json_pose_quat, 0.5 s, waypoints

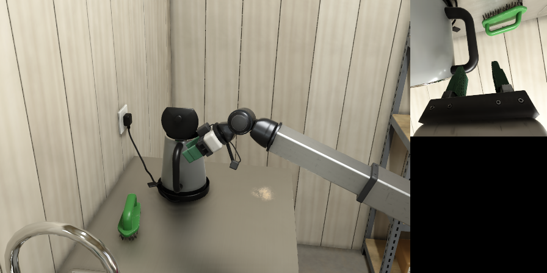R 1007 -217 212, 80 3 -59, -1 100 4, 50. Camera 807 889 790, 13 -90 -42, -99 -15 1
{"arm": {"position": [1.007, -0.217, 0.212], "rotation": [0.450, 0.007, 0.893, 0.019], "gripper": 0.050}}

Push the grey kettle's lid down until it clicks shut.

{"arm": {"position": [1.052, -0.221, 0.299]}}
